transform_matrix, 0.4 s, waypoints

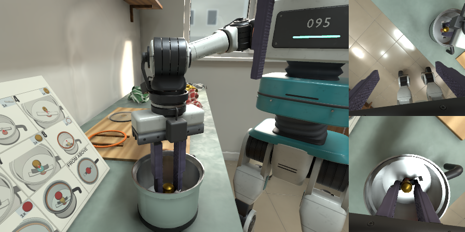R 542 -146 61, 0 0 -100, -91 41 0, 32. L 465 45 301, 0 0 -100, 0 -100 0, 128. Base. Camera 786 82 334, -71 -62 -33, -66 75 1
right matrix: -0.405 -0.914 -0.002 0.542 -0.914 0.405 -0.003 -0.146 0.003 0.000 -1.000 0.061; gripper: 0.032
left matrix: 1.000 0.000 0.001 0.465 0.000 -1.000 0.000 0.045 0.001 0.000 -1.000 0.301; gripper: 0.128
base: 0.000 0.000 0.000

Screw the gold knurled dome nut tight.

right matrix: 0.277 -0.961 0.001 0.543 -0.961 -0.277 -0.003 -0.145 0.003 0.000 -1.000 0.062
